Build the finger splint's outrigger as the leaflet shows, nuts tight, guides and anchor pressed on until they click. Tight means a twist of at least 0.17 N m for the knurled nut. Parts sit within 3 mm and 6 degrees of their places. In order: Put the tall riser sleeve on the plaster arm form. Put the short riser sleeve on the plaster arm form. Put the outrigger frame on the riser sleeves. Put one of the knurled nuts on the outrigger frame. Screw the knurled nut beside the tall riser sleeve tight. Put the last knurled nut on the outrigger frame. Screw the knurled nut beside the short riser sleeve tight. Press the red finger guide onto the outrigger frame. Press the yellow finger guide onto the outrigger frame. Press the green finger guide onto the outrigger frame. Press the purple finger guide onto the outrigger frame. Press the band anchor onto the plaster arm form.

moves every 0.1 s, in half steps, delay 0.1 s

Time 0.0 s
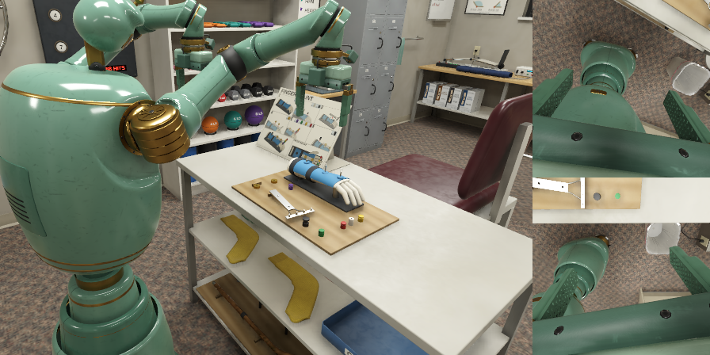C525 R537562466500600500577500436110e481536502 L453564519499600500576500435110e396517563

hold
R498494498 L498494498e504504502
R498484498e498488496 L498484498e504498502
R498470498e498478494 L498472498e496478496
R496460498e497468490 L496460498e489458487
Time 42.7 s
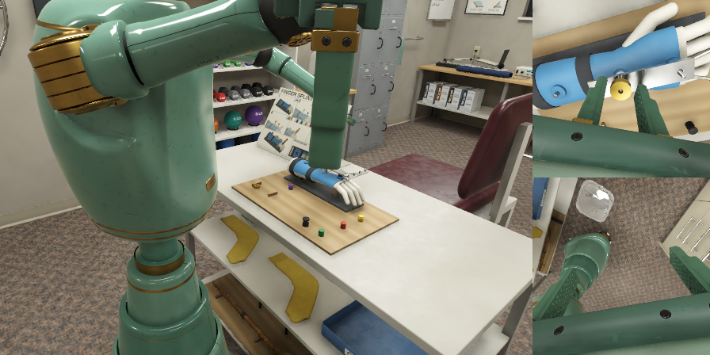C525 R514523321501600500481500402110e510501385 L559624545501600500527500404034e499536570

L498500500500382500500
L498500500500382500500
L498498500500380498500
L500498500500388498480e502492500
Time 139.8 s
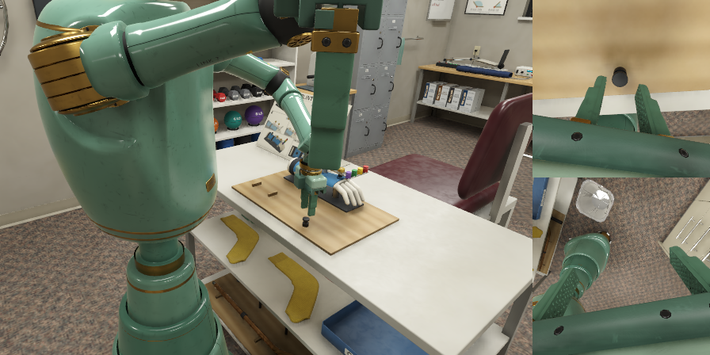C525 R514523321501600500481500402110e510501385 L537640489500600500534500406036e513556551

hold
hold
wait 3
L500512502
L500524502
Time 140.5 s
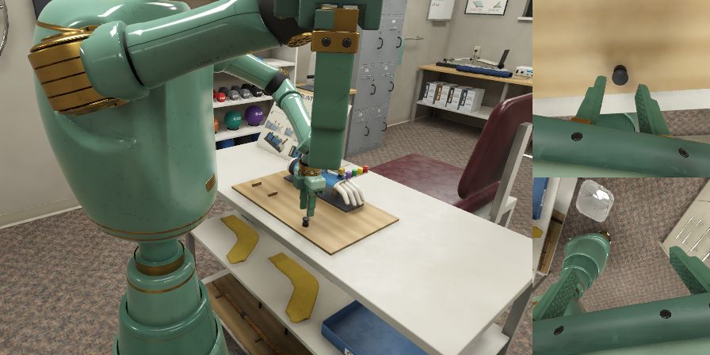C525 R514523321501600500481500402110e510501385 L536640489500600500534500406036e513556551

L498530502
L498532500
L498532500
L500526500
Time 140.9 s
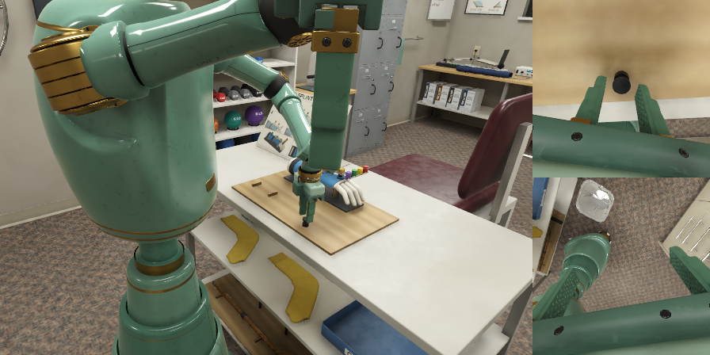C525 R514523321501600500481500402110e510501385 L536646489500600500534500406036e512559550

L498514500
hold
hold
L500498500500500500475
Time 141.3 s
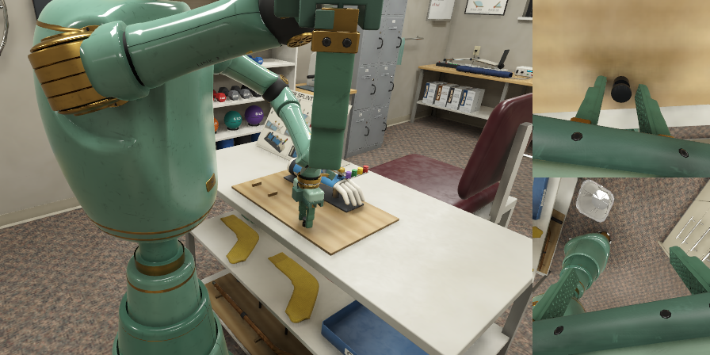C525 R514523321501600500481500402110e510501385 L536650489500600500534500406036e512561548

hold
hold
L500500500
L500498500
L500486504
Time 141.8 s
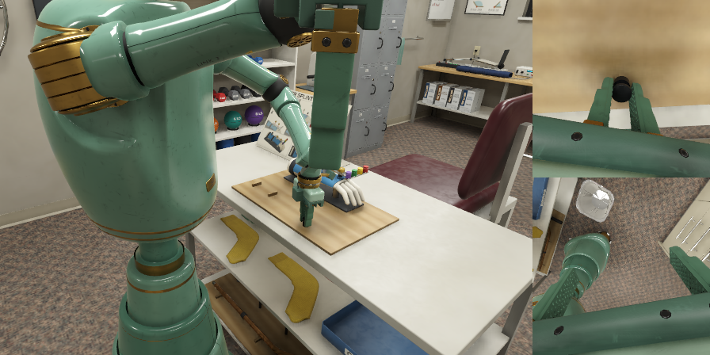C525 R514523321501600500481500402110e510501385 L536650489500600500534500406021e512561548

L501470512
L503466540500502500500
L505466569502504500500
L509464589
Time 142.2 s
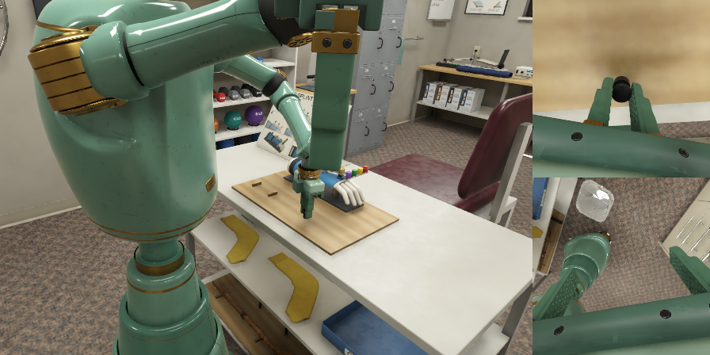C525 R514523321501600500481500402110e510501385 L537644495500600500533500405021e510557553

L509462597500504502500
L509462597
L511462597500504500500
L509462597
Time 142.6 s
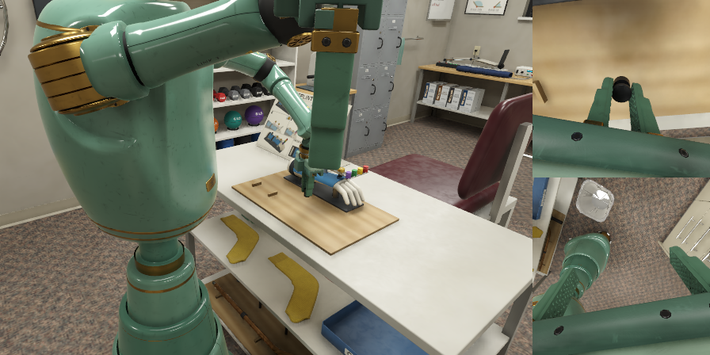C525 R514523321501600500481500402110e510501385 L539636515500600500530500405021e502547565

L509462597502504500500
L509462597
L511462597500504502500
L511462599
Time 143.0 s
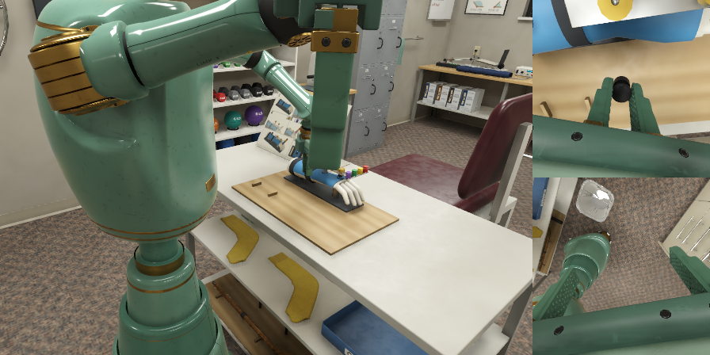C525 R514523321501600500481500402110e510501385 L542628537500600500527500404021e492538574

L509464597502502500500
L509464591502504500500
L508468581
L506476559500502500500
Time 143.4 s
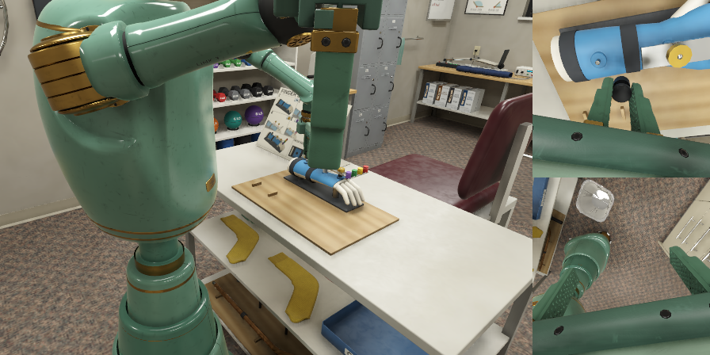C525 R514523321501600500481500402110e510501385 L544620557500600500525500403021e484531578

L503486536
L501494518
hold
hold
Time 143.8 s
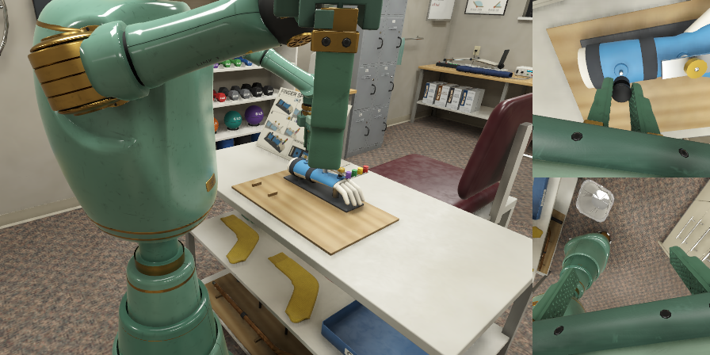C525 R514523321501600500481500402110e510501385 L545618564500600500524500403021e482529579

hold
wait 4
L498514500
L498530500
L498536500
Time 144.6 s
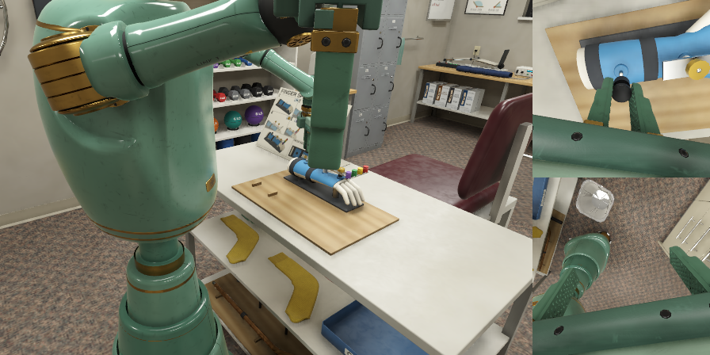C525 R514523321501600500481500402110e510501385 L545620564500600500524500403021e482530579

L498532500
L498526500
L498518500
L500516500
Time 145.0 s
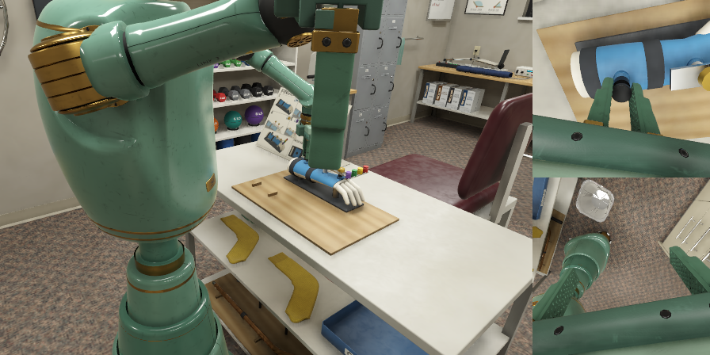C525 R514523321501600500481500402110e510501385 L545627564500600500524500403021e485532578

L500516500
L498516500
L498518500
L498518500
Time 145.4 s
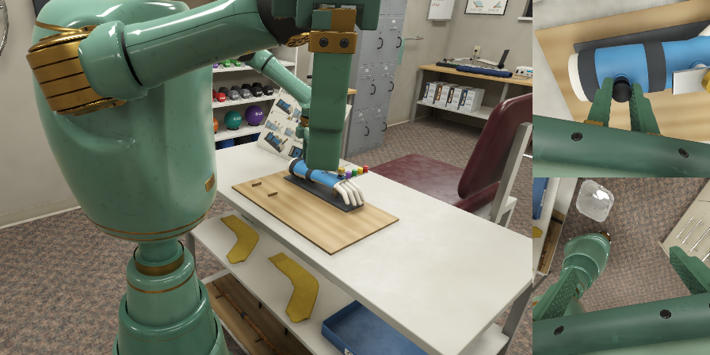C525 R513523320501600500481500402110e510501385 L545629564501600500524500403021e485533577

hold
L498512498
L498506498
L498502498
L498498498
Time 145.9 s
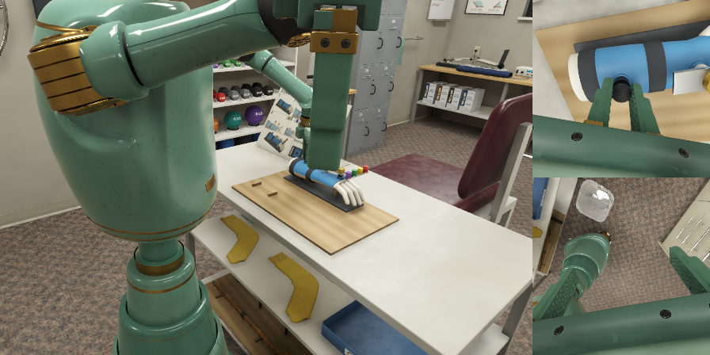C525 R514523321501600500481500402110e510501385 L545629564500600500524500403021e485533577

hold
hold
L500498498500500500512
hold
hold
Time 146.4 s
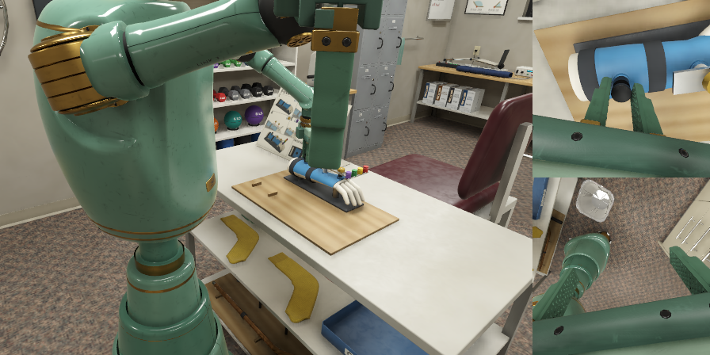C525 R514523321501600500481500402110e510501385 L545628564500600500524500403033e485533577

hold
L498492502
L498480502
L498462500
L498446496
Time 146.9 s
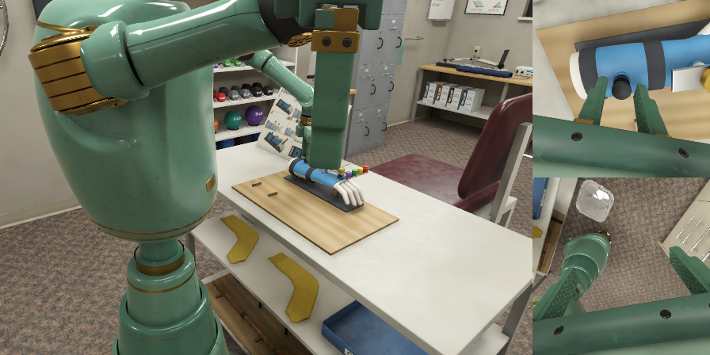C525 R514523321501600500481500402110e510501385 L545626564500600500524500403033e484532578

L493438489
L484438479
L470442466500500500540
L460446451500500500540
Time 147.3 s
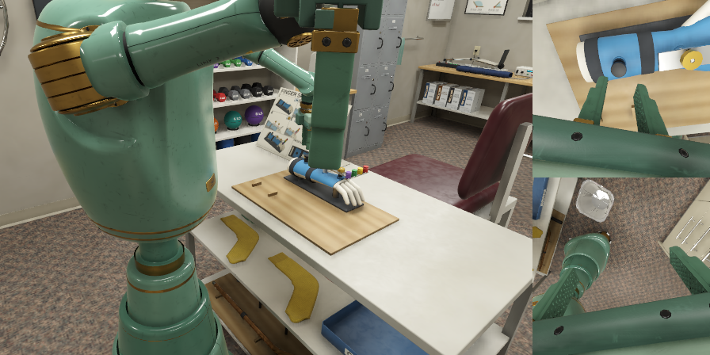C525 R514523321501600500481500402110e510501385 L543614561500600500524500403033e480527580

L454454444500500502540
L456462447498500502512e473488506
L463470457e477494506
L474480470
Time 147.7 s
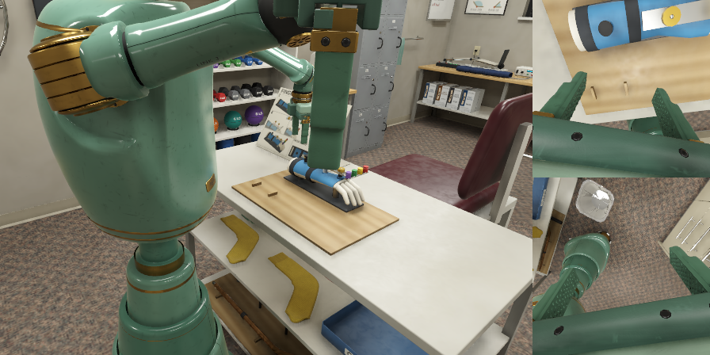C525 R514523321501600500481500402110e510501385 L534604551501600501524500403080e473522581

L485490483
L492498493
hold
L500500500500500500500
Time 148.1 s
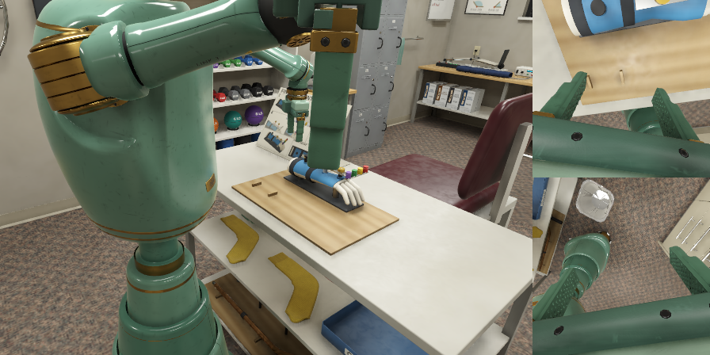C525 R514523321501600500481500402110e510501385 L530601546500600500524500403080e471522581

hold
hold
hold
hold
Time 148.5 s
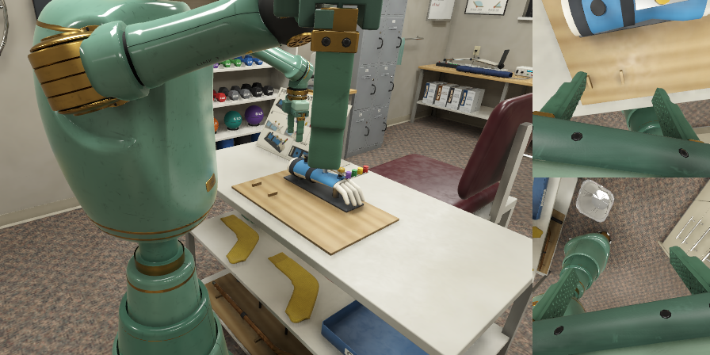C525 R514523321501600500481500402110e510501385 L530601546500600500524500403080e471522581

hold
hold
hold
hold
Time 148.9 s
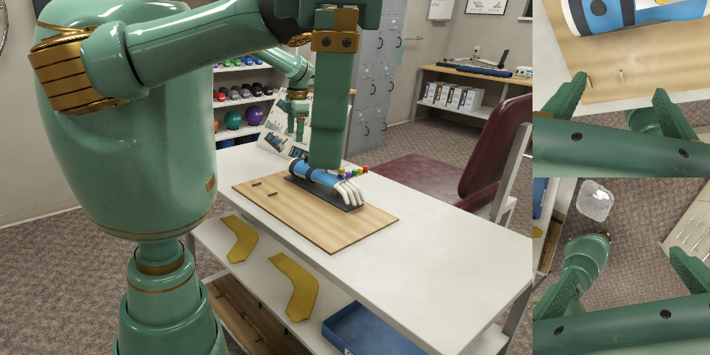C525 R514523321501600500481500402110e510501385 L530601546500600500524500403080e471522581

done
